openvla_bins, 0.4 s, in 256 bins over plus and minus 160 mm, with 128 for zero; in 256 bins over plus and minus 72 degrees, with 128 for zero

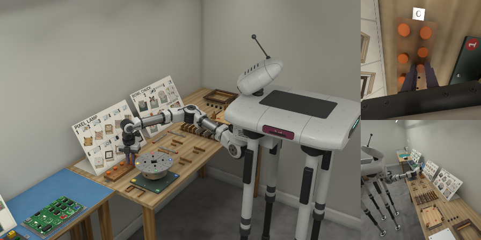R -273 232 2162, 2 89 46, 97 9 -24, 19. Base. Camera 2063, -2 -89 -45

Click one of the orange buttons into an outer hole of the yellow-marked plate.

128 117 123 128 128 128 1 128 128 128
